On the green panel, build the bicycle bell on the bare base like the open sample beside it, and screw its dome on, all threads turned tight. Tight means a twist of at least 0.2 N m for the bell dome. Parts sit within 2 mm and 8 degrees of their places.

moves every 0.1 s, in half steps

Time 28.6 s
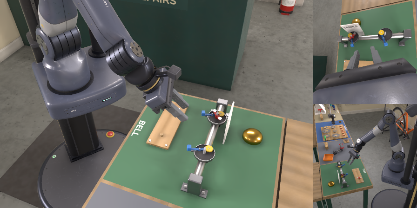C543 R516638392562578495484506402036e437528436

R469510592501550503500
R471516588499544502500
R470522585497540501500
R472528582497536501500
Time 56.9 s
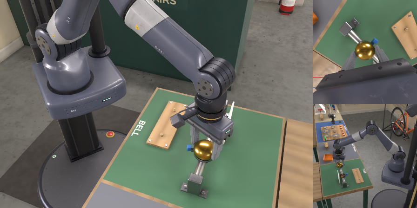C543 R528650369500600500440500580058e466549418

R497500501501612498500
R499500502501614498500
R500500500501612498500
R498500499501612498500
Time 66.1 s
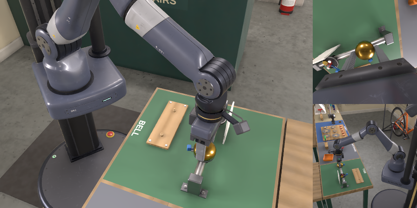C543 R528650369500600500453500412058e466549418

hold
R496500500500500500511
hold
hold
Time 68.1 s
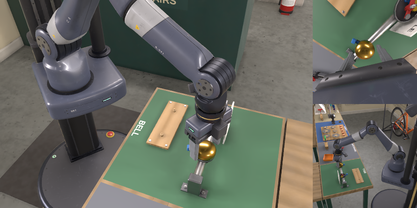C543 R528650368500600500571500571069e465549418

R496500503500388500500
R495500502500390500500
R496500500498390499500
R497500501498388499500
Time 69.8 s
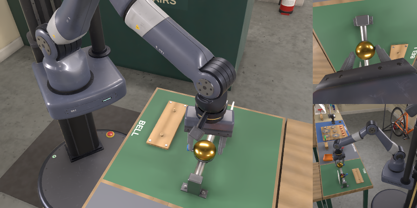C543 R528650368500600500402500518064e466549418

hold
R496500503501500498495
hold
R497500501500500500495
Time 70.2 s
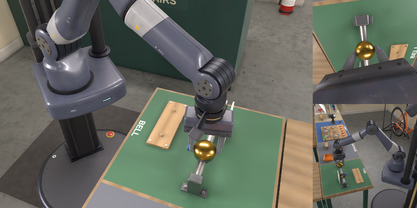C543 R528650369500600500402500518059e465549418

hold
R497500501500526500500
R497500501500570500500
R497500501500600500500
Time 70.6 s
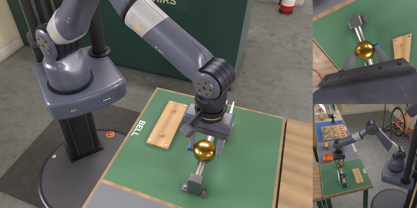C543 R528650369500600500413500549058e466549418

R497500501500610500500
R497500501500612500500
R497500501501612498500
R497500501501612498500
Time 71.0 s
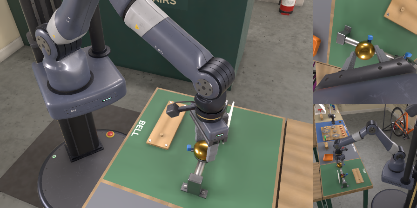C543 R528650369500600500478500597058e465549418

R498500499502614501500
R498500499502614501500
R498498499501612498500
R498498499499612497500
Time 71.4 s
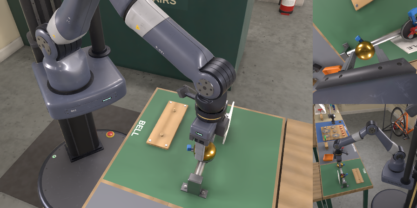C543 R528650369500600500559500581058e466549418

R498498499501612498500
R498498499501610498500
R498498499499612497500
R498498499498612499500
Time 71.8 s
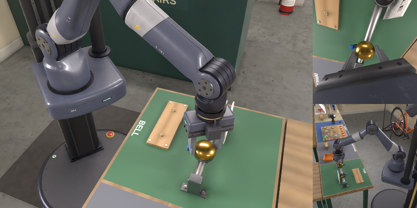C543 R528650369500600500599500512058e466549418

R496498498500612500500
R496498498501612498500
R496498498500614500500
R496498498500612500500
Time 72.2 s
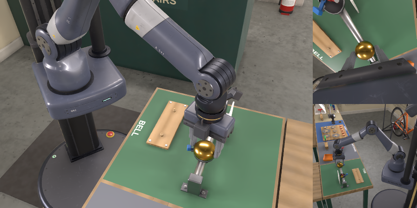C543 R528650369500600501575500434058e466549418

R496498498498612499500
R496498498500612500500
R496498498500612500500
R496498500500612500500
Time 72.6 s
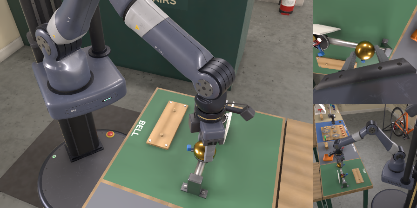C543 R528651369501600500501500400058e465549418

R496498500500610500500
R496498500500588500500
R496498500500544500500
hold
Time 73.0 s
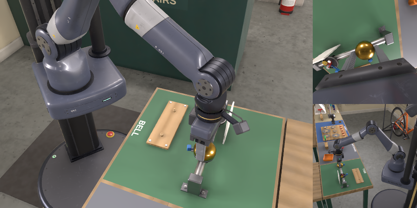C543 R528651369500600500453500412058e465549418

hold
R496498500500500500512
hold
hold
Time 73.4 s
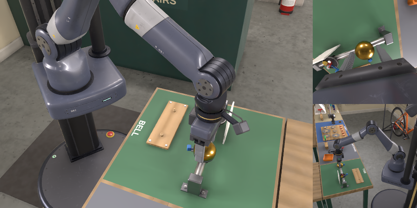C543 R528650368500600500452500412070e465549418

hold
R496500503500492500500
R496500503500454500500
R496500503500412500500
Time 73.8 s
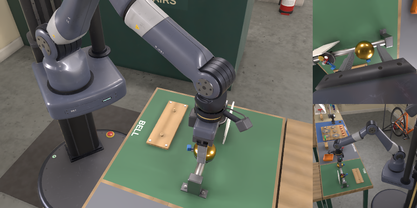C543 R528650368500600500474500403070e465549418

R497502501500394500500
R497502501498392499500
R496500503498392499500
R496498503500392500500
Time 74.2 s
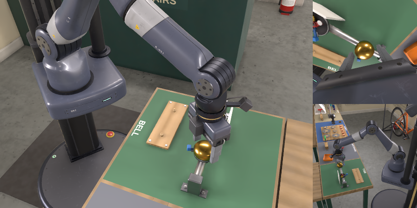C543 R528650369500600500553500415070e465549418

R496500503500390500500
R496502500500392500500
R496500500498392499500
R496500503498390499500
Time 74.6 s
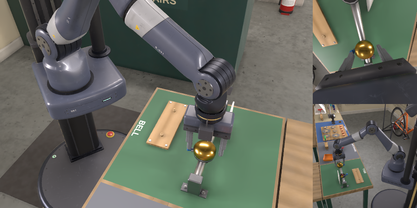C543 R528650368500600500598500481070e465549418

R496500503500390500500
R496500503500392500500
R497500501498392499500
R497500501498390499500
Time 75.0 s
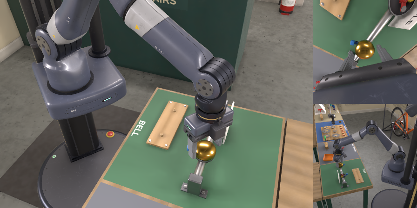C543 R528650368500600500581500559070e465549418

R496500503500390500500
R495500502500392500500
R495500502498394499500
R497500501498392499500
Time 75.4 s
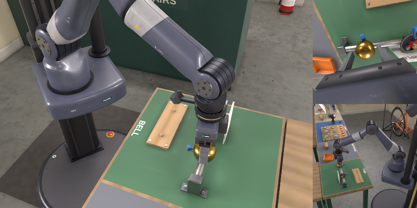C543 R528650368500600500512500599070e465549418

R497500501498390499500
R496502503498390499500
R496500503498390499500
R496500503499390502500
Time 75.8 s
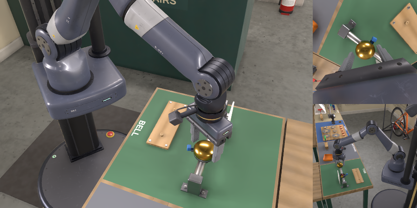C543 R528650368501600500435500576070e465549418

R496500503499394502500
R497500501498400499500
R497500501499436497500
R495500502500478500500
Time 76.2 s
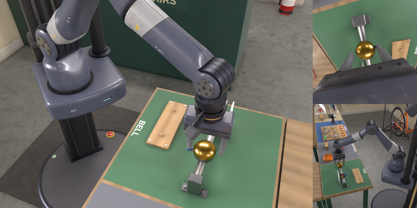C543 R528650368501600500404500527070e465549418

hold
hold
R497500501500502500495
hold
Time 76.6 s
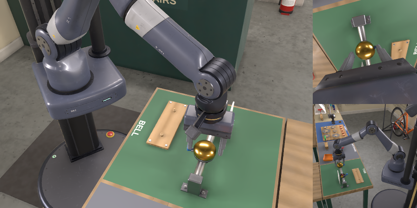C543 R528650368500600500404500527065e466549418

R496500503500500500495
R496500503501500498495
R496500503499500497495
R497500501498500499495
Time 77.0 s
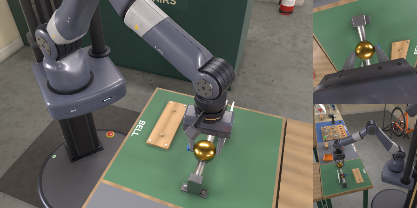C543 R528650369501600500404501527058e465549418

R497500501
R497500501500500500495
R497500501500508500500
R497500501500544500500
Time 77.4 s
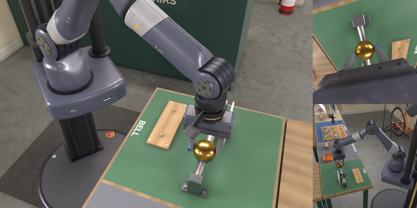C543 R528650369500600500406500534058e465549418

R497500501500582500500
R497500501500600500500
R497500501501606498500
R497500501501608498500
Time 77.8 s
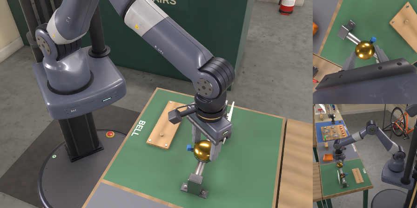C543 R528650369500600500453501588058e465549418

R497500501503606499500
R498500499502606501500
R498500499502606501500
R498500499501608498500
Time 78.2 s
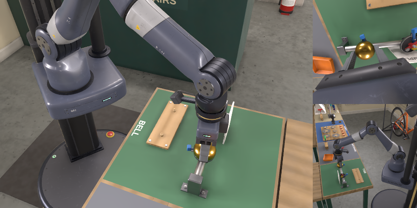C543 R528650369499600500529500596058e466549418

R498500499499606497500
R498500499499606497500
R498500499501606498500
R498500499501606498500
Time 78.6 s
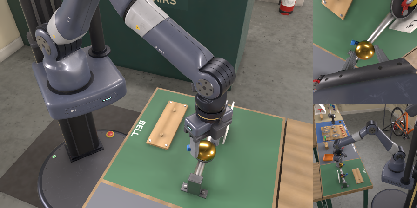C543 R528650369500600500589500546058e466549418

R498500499500608500500
R498500499498604499500
R496500498498604499500
R496500498500606500500
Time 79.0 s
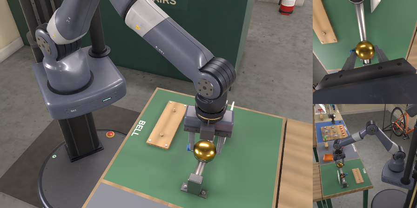C543 R528650369500600500595500469058e466549418

R496500498501608498500
R496500498500604500500
R496500498500606500500
R496500498500606500500
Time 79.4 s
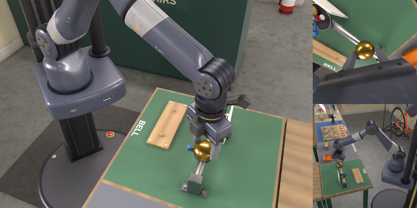C543 R528650369500600500545500411058e466549418

R496500498500604500500
R496498500500588500500
R496498500500566500500
R496498500500540500500
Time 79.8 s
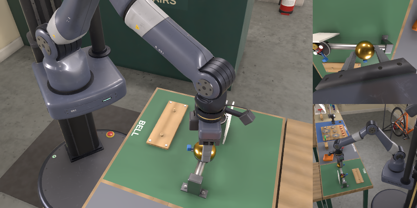C543 R528650369500600500491500400059e465549418

hold
hold
R498500499500504500521
hold
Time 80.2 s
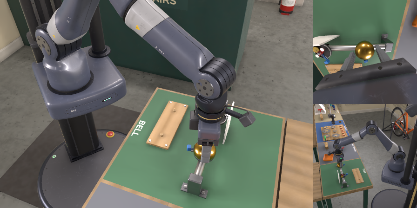C543 R528650368500600500487500401068e466549418

hold
hold
R495498502
R495488502
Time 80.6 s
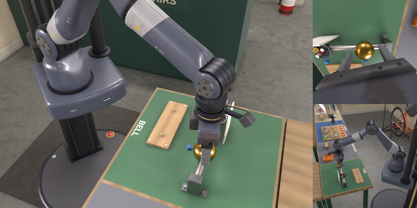C543 R528650368500600500486500401079e466549418

R496476503
R494464504
R488454506
R478446509
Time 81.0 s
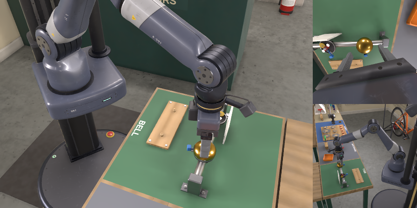C543 R527641369500600500486500401079e463546420

R464446514
R448452521
R439462526
R440474524
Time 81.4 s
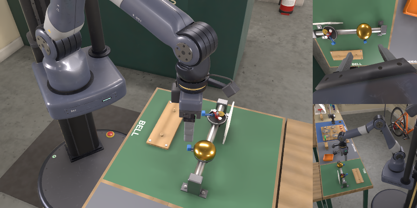C543 R516631373500600500486500401079e454538426

R446484521
R464492514
hold
hold
